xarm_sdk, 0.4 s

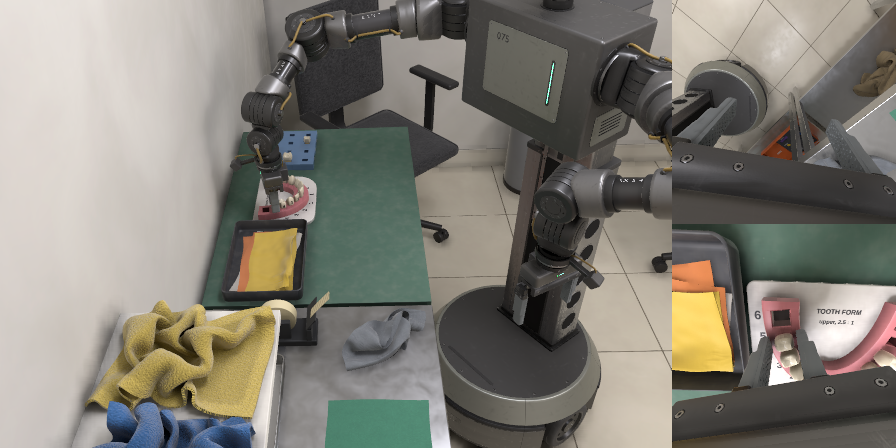R 561 -413 48, 0 0 -100, -36 -93 0, 30. L 379 328 148, 0 -1 -100, 99 -14 0, 108. Base. Camera 1190 850 1096, -42 -65 -63, -82 58 -5
right.set_servo_cartesian([560.8, -412.7, 48.2, -180.0, 0.1, -20.9])
right.set_gripper_position(230)
left.set_servo_cartesian([379.2, 328.3, 148.4, -179.8, 0.4, 81.8])
left.set_gripper_position(832)
base.move(0.0, 0.0, 0.0)

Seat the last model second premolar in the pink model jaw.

right.set_servo_cartesian([560.6, -412.9, 77.8, -179.9, 0.1, -21.0])
left.set_servo_cartesian([379.1, 328.3, 148.4, -179.8, 0.4, 81.8])
